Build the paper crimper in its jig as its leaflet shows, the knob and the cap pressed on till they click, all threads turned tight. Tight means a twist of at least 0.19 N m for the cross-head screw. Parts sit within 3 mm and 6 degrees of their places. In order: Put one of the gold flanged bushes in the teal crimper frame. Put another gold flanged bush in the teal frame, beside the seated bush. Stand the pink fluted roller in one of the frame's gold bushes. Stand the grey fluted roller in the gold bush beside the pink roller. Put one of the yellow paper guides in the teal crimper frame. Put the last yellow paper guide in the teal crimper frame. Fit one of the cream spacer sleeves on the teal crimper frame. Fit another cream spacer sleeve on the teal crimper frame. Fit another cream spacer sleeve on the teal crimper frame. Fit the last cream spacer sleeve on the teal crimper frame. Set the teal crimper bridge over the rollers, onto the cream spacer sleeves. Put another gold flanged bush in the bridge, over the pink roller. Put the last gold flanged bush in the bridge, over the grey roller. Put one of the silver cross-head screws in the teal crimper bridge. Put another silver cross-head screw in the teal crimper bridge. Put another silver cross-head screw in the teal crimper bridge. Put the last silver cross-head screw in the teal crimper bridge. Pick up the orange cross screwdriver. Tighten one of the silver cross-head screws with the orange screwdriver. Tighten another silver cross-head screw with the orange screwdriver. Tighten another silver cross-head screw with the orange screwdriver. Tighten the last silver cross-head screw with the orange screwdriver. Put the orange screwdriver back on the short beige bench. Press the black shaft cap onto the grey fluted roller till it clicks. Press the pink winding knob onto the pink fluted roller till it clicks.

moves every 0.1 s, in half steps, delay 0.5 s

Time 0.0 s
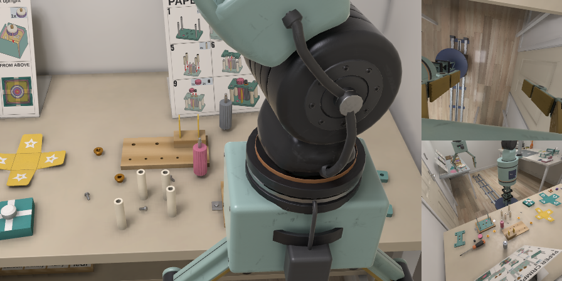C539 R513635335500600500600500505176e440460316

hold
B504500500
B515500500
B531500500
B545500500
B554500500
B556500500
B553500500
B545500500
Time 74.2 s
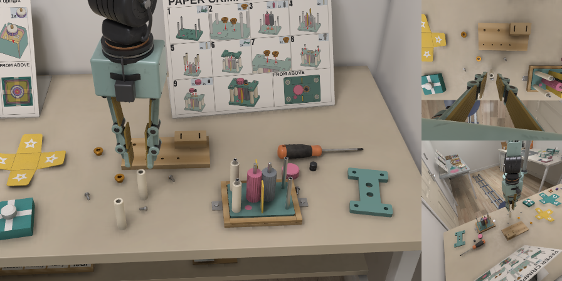C539 R459690470500600500600500492031e417515410

R500500500500500500478
hold
hold
hold
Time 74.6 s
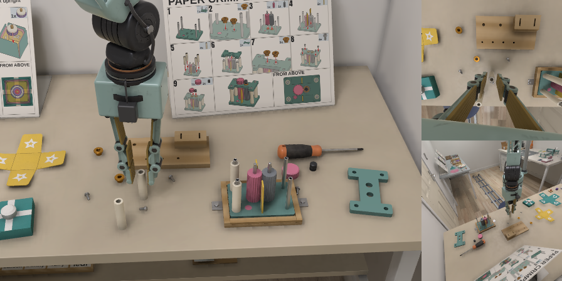C539 R459698470499600500600501492031e420518413

hold
hold
hold
hold
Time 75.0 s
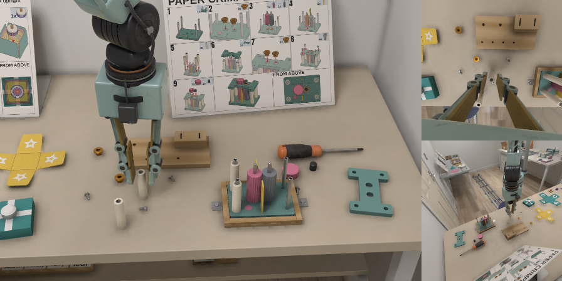C539 R459698470499600500600501492026e420518413

R500482500
R504462500
R521440501
R544434501
R572436504
R595446505
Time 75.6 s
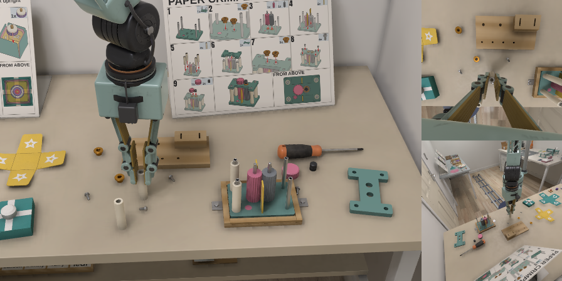C539 R459697470499600500600500492016e419518413

R606454505
R610456503
R610454503
R609456505
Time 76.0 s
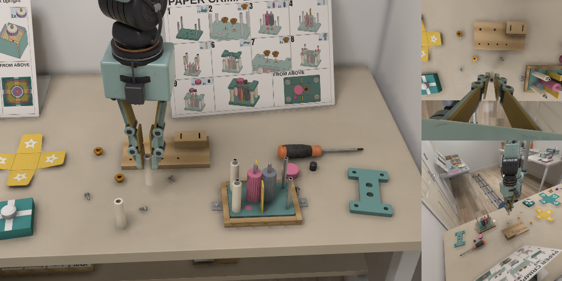C539 R467684470500600500600500492016e419514406

R609462505
R614470505
R616478504
R616488504
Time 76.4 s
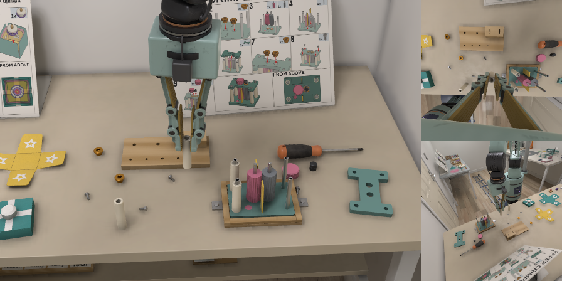C539 R488674471498600500600502492016e428516403

R616496504
R611504506
R578520502
R537532501
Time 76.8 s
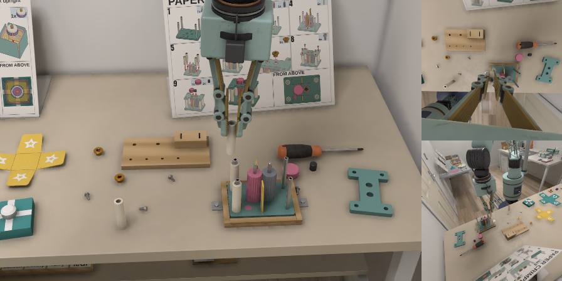C539 R511667472498600499600502492016e439522404

R510526499
R503512499
hold
hold
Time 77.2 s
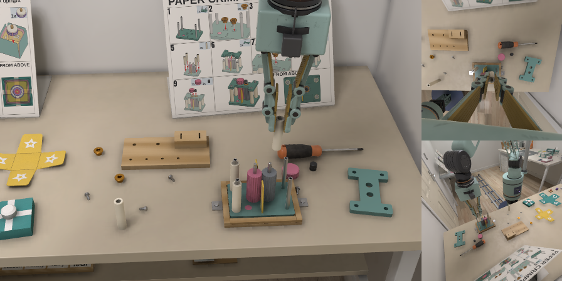C539 R532667473497600499600503492016e452532406

R500508500
R500514500500502500500
R501516498
R501514498
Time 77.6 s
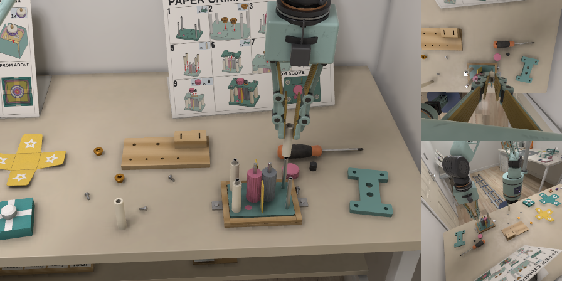C539 R533671473500600500600500492016e452533406

R500512500
R500514500
R500508500
hold
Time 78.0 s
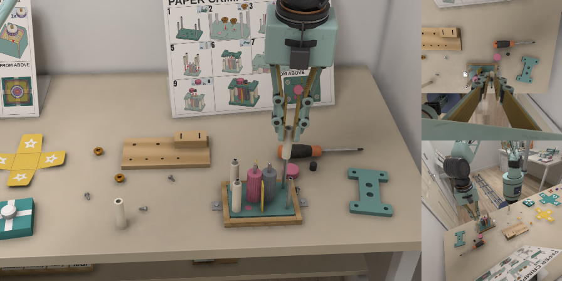C539 R533673473500600499600500491016e453534407

hold
hold
hold
R500510500
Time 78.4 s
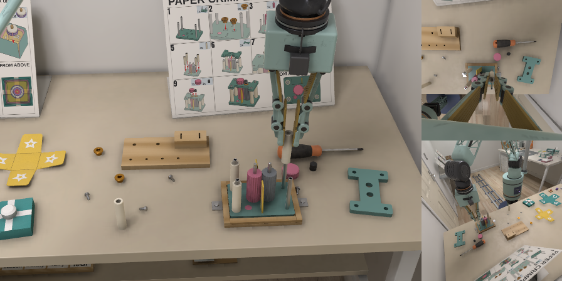C539 R533675473500600500600500491016e453534407

R500522500
R500538500
R498548499
R500554500
R500552500
R500544500
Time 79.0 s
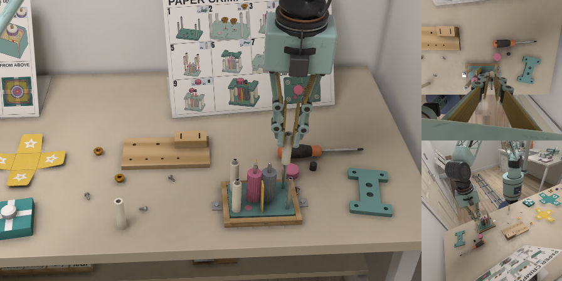C539 R533677473500600500600500491016e454535408

R500538500
R500528500
R500516500501500498510
hold
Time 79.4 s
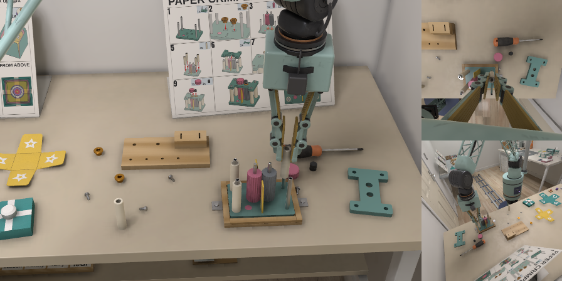C539 R533688473499600499600501491016e457539410

hold
hold
R500500500
hold
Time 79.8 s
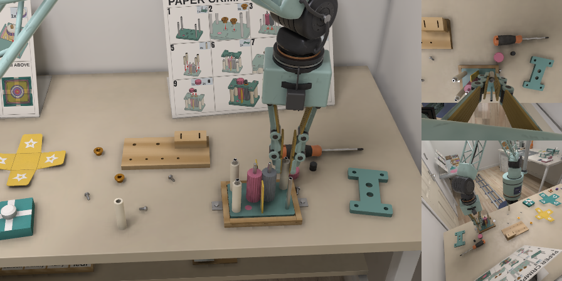C539 R533694473500600500600500491016e459542412

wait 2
R500482500
R500460500
R498432499
R492422498499498502505
R466428491499494502500
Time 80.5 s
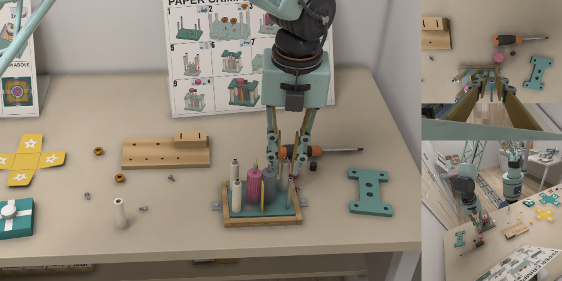C539 R533694473500600500600500491026e458541412

R434448482499492502500
R406478474500488500500
R392498470499486502500
R384510468499484502500
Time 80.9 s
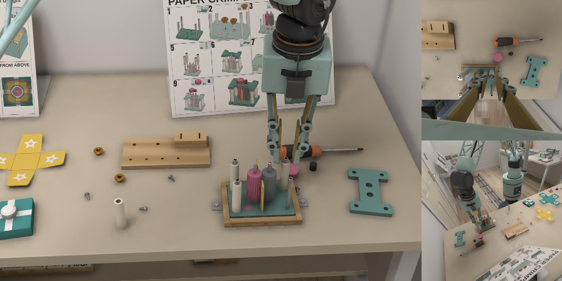C539 R532682473500600500600500491026e454536408

R383510465498484503500
R382510467498484503500
R384514468498484503500
R384516468498484503500
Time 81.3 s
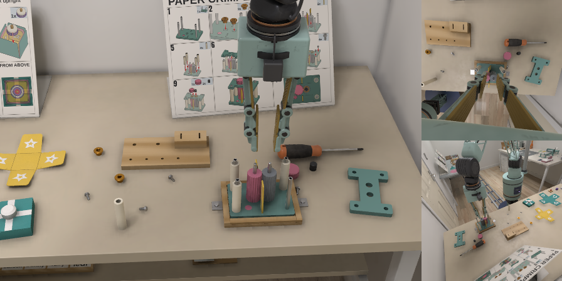C539 R516676468501600501600499499031e442524403

R387516467497484505500
R387518467497484505500
R387518467498484503500
R385518466500484504500
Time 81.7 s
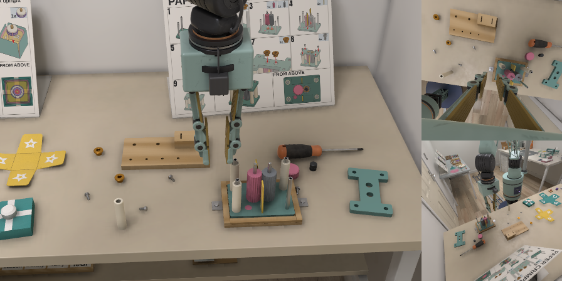C539 R492679461502600501599498511031e429514399

R390516469500484504500
R417518476499488506500
R444520485497492505500
R476516493
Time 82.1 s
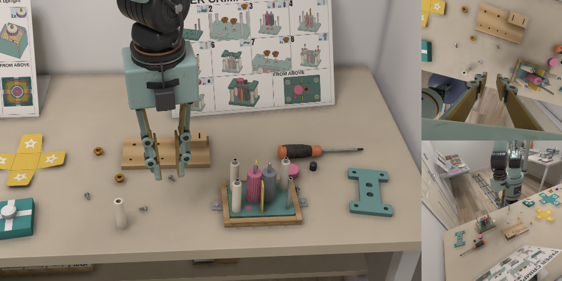C539 R469682455502600500598498522031e417508396

R492506498
hold
hold
R502526501
